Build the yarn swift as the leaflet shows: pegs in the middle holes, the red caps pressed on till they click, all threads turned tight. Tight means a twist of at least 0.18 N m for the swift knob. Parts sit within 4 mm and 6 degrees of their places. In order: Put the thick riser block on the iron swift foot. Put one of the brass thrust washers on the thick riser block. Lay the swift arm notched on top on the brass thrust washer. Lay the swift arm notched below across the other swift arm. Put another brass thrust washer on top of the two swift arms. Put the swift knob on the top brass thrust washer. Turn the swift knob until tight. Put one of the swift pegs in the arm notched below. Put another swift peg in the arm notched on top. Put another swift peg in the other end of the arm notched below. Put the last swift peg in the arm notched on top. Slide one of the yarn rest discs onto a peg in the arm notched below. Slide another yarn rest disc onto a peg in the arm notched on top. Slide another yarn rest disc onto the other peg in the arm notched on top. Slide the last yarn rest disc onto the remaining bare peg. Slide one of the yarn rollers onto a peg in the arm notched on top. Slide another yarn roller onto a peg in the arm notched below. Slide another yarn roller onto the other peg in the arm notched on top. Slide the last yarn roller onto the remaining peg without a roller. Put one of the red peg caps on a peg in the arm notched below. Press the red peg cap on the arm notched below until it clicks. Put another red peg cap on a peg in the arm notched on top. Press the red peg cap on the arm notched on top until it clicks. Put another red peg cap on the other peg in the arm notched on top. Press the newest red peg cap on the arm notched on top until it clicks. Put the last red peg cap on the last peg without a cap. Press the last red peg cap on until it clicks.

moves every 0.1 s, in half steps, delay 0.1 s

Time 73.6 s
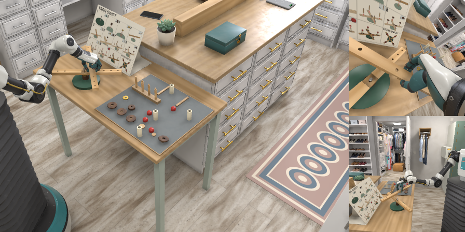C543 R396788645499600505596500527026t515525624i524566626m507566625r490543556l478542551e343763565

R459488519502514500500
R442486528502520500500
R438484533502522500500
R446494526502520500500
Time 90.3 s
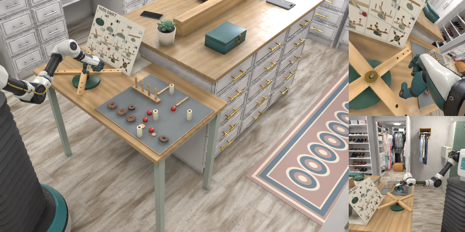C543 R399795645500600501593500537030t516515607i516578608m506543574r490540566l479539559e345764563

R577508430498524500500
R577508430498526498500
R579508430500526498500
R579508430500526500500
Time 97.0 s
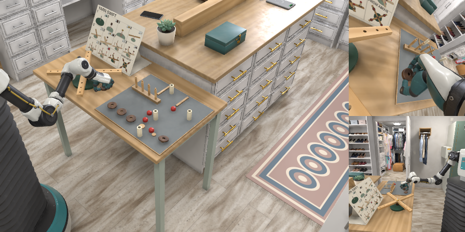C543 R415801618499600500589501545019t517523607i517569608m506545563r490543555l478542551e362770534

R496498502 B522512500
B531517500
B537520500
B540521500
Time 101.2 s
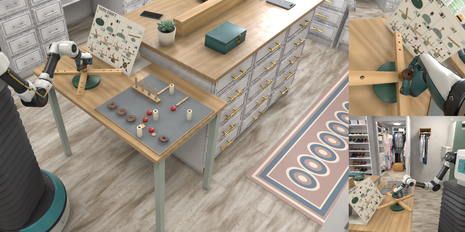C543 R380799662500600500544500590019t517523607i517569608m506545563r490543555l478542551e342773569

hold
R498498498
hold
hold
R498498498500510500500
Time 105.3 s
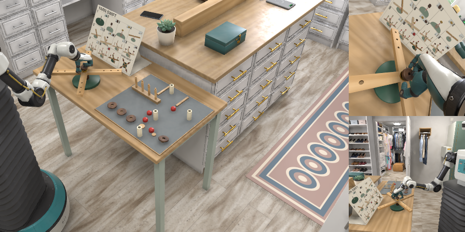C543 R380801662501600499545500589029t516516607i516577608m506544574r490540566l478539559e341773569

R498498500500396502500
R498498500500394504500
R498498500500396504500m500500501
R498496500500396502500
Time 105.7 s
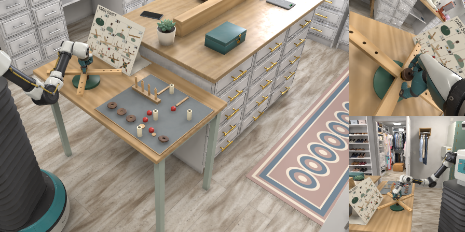C543 R380801662501600500473501596029t516516607i516577608m506544574r490540566l479539560e358767568

R498496500498396502500
R496498500498398502500
R496498500498402502500
R496498498500418502500m500500502
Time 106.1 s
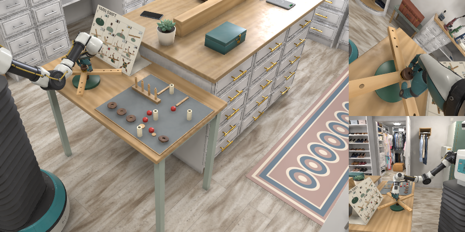C543 R381801662501600500415501553029t516516607i516577608m506543573r490540566l479539560e363756584

R496496498500436500500
R496496496500446498500
R496496496498448498500
R496498496498462498500
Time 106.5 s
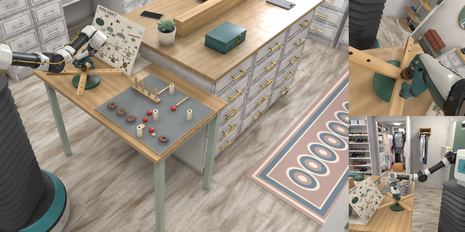C543 R380801663500600501400500506029t516516607i516577608m506543574r490540566l479539560e360744601

hold
R498498496
Rm500501502
hold
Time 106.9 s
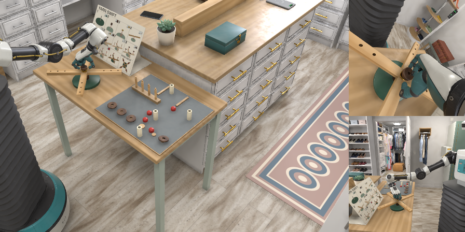C543 R380801663500600500401500489029t516516607i516577608m506543574r490540566l479539560e358736608

Rt501504499i501495500m500501501
R496498496500504500500m500501500
R496498494500506500500t501506499i501495500
R496498496500510500500t500504500i500495500m499500500
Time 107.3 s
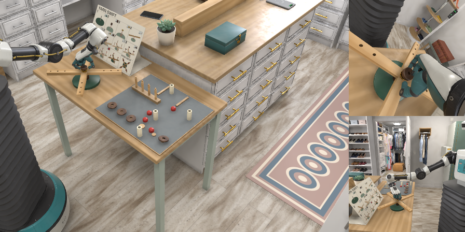C543 R380801662500600500401500489025t516519606i517574608m506544574r490540566l479539560e358736608

R498498498500516498500i499500500
R498498498500534498500t500498500i500499499m500500501
R500498498502552498500t500501499i501496498m501500499r500500499l500500499
R500498496502572500500t500505498i501492497m501500497r500500497l500500497
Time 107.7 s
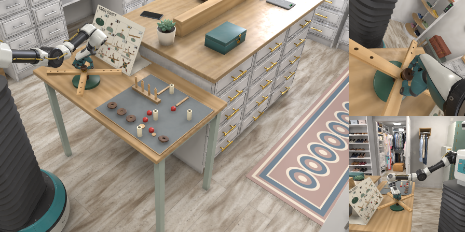C543 R380801662500600500400500502021t516521606i517572608m506544574r490540566l479539560e359742602

R500498496500584500500t500508498i501491497l501500497
R500498496500596500500m500500497r500500497
R500496498502602500500t502508499i502490498m500500497r500500497l501501497
R498496498502608500500m500500497
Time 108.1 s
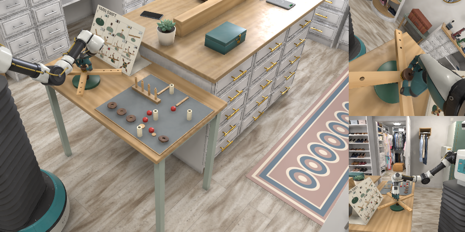C543 R380801662501600499416501555019t516522606i517570607m507544571r490540563l479539557e362756584

R498496498502608502500m500500497r500500497l500500498
R498498496502608500500t501508498i501490497m500500497r500500497l500500498
R496498496502608500500
R496498498502608500500m500500497r500501497l500501498
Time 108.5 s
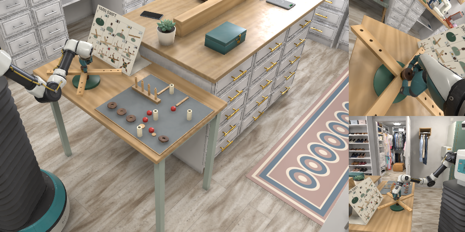C543 R380801662500600499476501597019t516523606i518570608m507544567r490540560l479539554e358767568

R496498498502608500500
R496498498500608498500
R496498498500610498500m500501498r499501499l500501499
R496496498500608498500
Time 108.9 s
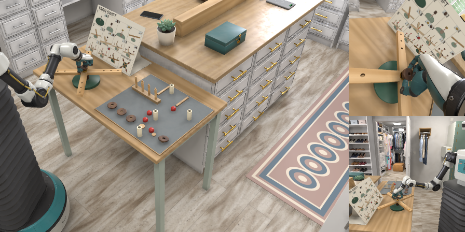C543 R380801662499600500550501587019t516523606i517570608m507544564r490541557l479540552e341774569

R496496498500610498500
R496498498500610498500r500502499l500501499
R496498500500608498500
R496496500500608498500
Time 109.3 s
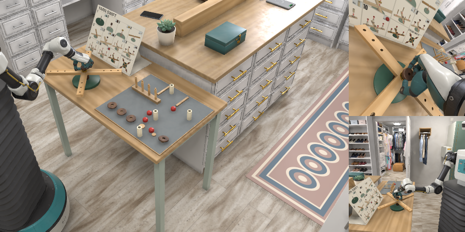C543 R380801662499600500596501528019t516523606i517570608m507545562r490542556l478541551e328771582

R496496500500608498500
R496498502500608498500
R496498502500608500500
R498496500500600500500
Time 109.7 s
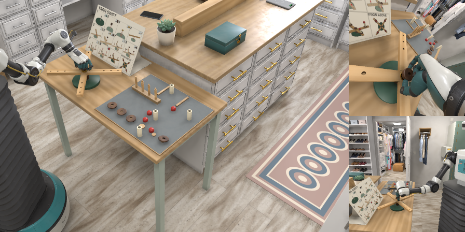C543 R380801662500600500589500455019t516523606i517570608m507545562r490543556l478542551e328760599

R498496500500588500500
R498496502500576500500
R498496500500546500500
hold
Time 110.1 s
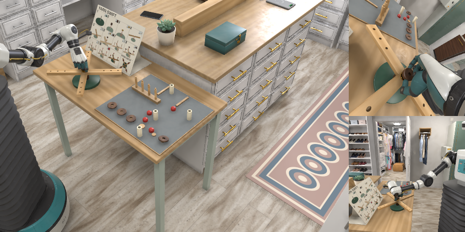C543 R380801662500600499545500411019t516523606i517570608m507545562r490543556l478542551e334743613

R498496500502504500500
hold
Rt502507498
Rt501503499i501495498
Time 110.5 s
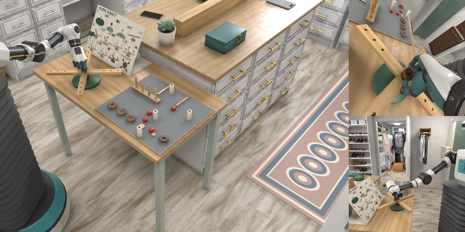C543 R380801662500600500538500408019t516523606i517570608m507545562r490543556l478542551e335741615

R498496500500496500500t499500500i500500501
R498496500500492500500t499497500i499502500
R498496498500490500500t498495501i499504500
R498498498502474500500t499493501i500506499m500499503r500499502l500499502
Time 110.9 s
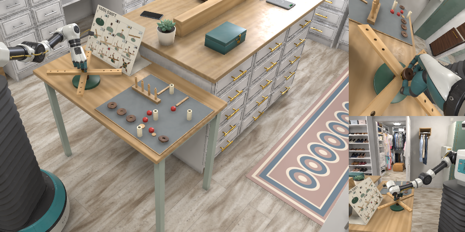C543 R380801662500600499541500409021t516522606i517572609m507545562r490543556l478542551e335741614

R498498496502450500500t500496500i499506499m500498507r500499504l500499503
R498498496500426498500i500503500m500499509r500497505l501498506
R498496496500410498500m500499507r500499506l501499503
R498496496500400500500t501500500i500499500m500500505
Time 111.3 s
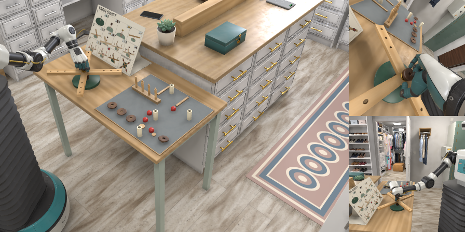C543 R380801662499600500568500427029t515517607i516578608m507543569r490541559l478541554e331752607

R500496496500396500500r500501503l500500502
R500496498500394498500r500500502
R500498498500394498500r500500502
R498498498502396500500l500500502
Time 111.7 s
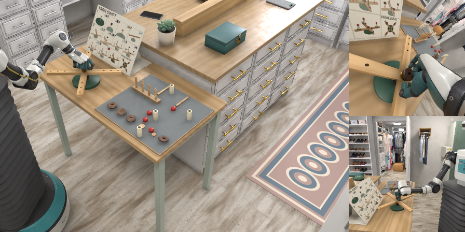C543 R380801662499600500600501491029t516516607i516578608m507543574r490541564l478540557e327767590

R498496498502396500500r500499501
R498496500500396500500m499501501
R498498500500394500500l501499501
R498498500500396500500
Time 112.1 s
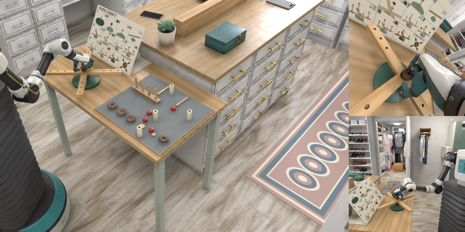C543 R380801661500600499580500561029t516516607i516578608m506543574r490540566l478540559e332774575

R498498500500396502500
R498498500500394502500m501500500
R498498500500394502500
R498498500500394504500
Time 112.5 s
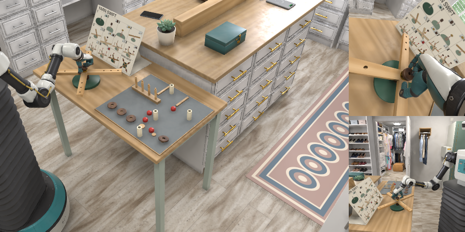C543 R380801662501600499517501598029t516516607i516578608m506544574r490540566l479539560e348772566

R498498500500396504500
R498498500498396502500
R498498500498394502500m499500501
R498498500498396502500
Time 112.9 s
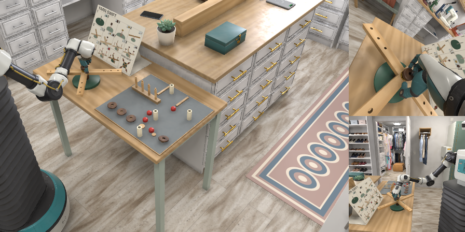C543 R380801662501600500446501584029t516516607i516578608m507544573r490540566l479539560e362763572

R498496500500400502500
R496496498500410502500
R494496498500428500500
R496498498498440500500m500500502
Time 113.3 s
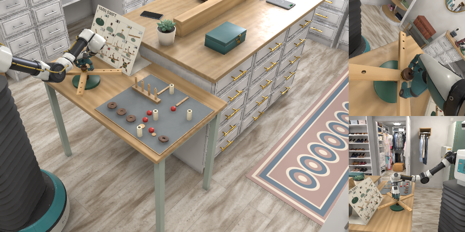C543 R380801662500600501404500529029t516516607i516578608m506543574r490540566l479539560e362751592

R498496498498444498500
R496496496500458498500
R496498494500480498500
hold
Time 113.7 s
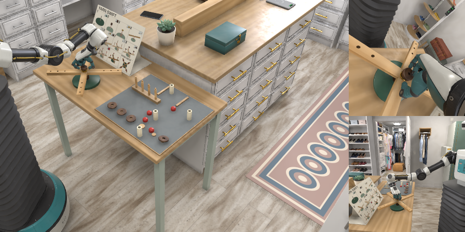C543 R380801662499600500400499491029t516516607i516578608m506543574r490540566l479539560e358738606

hold
R498498496m501500501
Rt501505500i501495500
R498498498500502500500m500501500
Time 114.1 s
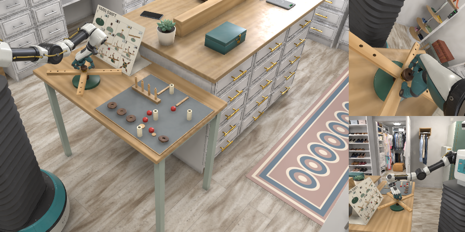C543 R380801662500600500401500489029t516516607i516578608m506543575r490540566l479539560e358737607

R498498498500506500500t500505500i500495500
R498498498500510498500i500495500m499500500
R498498498500516498500i501495500
R498498500500532498500t500499499i500498499
